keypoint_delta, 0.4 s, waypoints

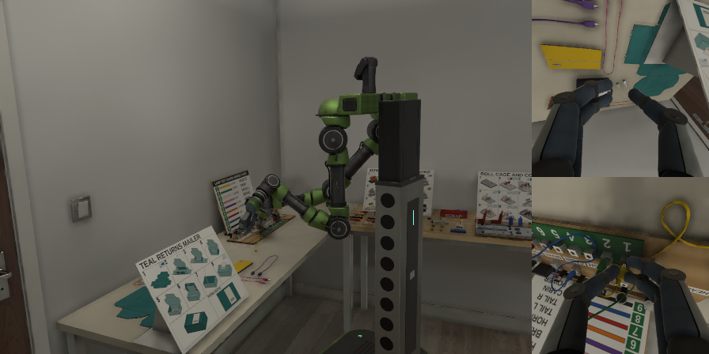R -50 670 2274, -25 87 42, -34 33 -88, 5, tips 0 -9 145, 12 17 147, -12 10 145. L -119 520 1717, -46 88 -15, -31 -31 -90, 21, tips 0 20 145, 12 -19 146, -12 -18 147. Base. Camera 1500, -1 17 99, 100 4 0

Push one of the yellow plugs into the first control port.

R500508502501504494505500504t500512494i500499500m500480490 L498500500504502504501499496t500500500i500500500m500501500 B500500500
